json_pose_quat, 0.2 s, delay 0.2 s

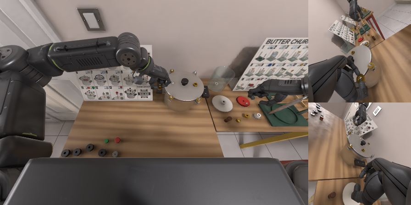R 336 -395 202, 0 0 -100, 65 76 0, 8, tips 15 25 91, 14 54 92, 5 36 62, -8 33 55, -18 33 50. L 412 -25 191, -1 0 -100, -26 96 1, 9, tips 15 -25 90, 15 -54 91, 5 -38 52, -8 -35 47, -18 -36 43. Base. Head 0 58. Camera 121 -2 538, 53 0 -85, 0 -100 0
{"right": {"position": [0.336, -0.395, 0.202], "rotation": [0.001, 0.344, 0.939, -0.001], "gripper": 0.008, "thumb": [0.015, 0.025, 0.091], "index": [0.014, 0.054, 0.092], "middle": [0.005, 0.036, 0.062], "ring": [-0.008, 0.033, 0.055], "little": [-0.018, 0.033, 0.050]}, "left": {"position": [0.412, -0.025, 0.191], "rotation": [0.007, 0.132, -0.991, -0.003], "gripper": 0.009, "thumb": [0.015, -0.025, 0.090], "index": [0.015, -0.054, 0.091], "middle": [0.005, -0.038, 0.052], "ring": [-0.008, -0.035, 0.047], "little": [-0.018, -0.036, 0.043]}, "base": [0.000, 0.000, 0.000], "head": [-0.001, 1.012]}

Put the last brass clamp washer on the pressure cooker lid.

{"right": {"rotation": [0.000, 0.344, 0.939, 0.000], "ring": [-0.009, 0.033, 0.054], "little": [-0.018, 0.033, 0.049]}, "left": {"position": [0.471, -0.106, 0.197], "rotation": [0.004, 0.198, -0.980, 0.000], "gripper": 0.000, "thumb": [0.016, -0.035, 0.085], "index": [0.016, -0.045, 0.087], "ring": [-0.008, -0.035, 0.048], "little": [-0.018, -0.035, 0.043]}}
